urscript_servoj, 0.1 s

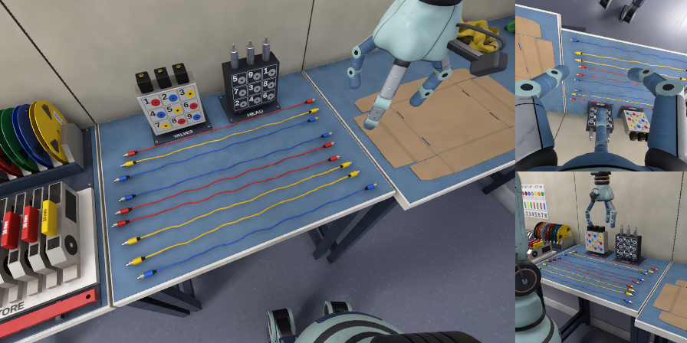R joints -1 -10 101 0 82 -89, 344 1 357, 0 0 -100, 0 100 0, 92, tips 0 -59 146, 45 26 147, -45 26 147. Torso joints 278. Base. Head -2 58. Camera 39 204 635, 54 -2 -84, -4 -100 0
servoj([-0.0098, -0.1749, 1.7541, -0.0012, 1.4274, -1.5608])
rq_move(89)
set_thumb([0.000, -0.059, 0.146])
set_index([0.045, 0.026, 0.147])
set_middle([-0.045, 0.026, 0.147])
set_torso([0.278])
set_base([0.000, 0.000, 0.0000])
set_head([-0.0369, 1.0051])

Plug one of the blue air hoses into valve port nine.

servoj([-0.0112, -0.1726, 1.7526, -0.0018, 1.4274, -1.5594])
rq_move(122)
set_thumb([0.000, -0.051, 0.146])
set_index([0.035, 0.020, 0.142])
set_middle([-0.035, 0.020, 0.142])
set_base([0.012, 0.015, 0.0707])
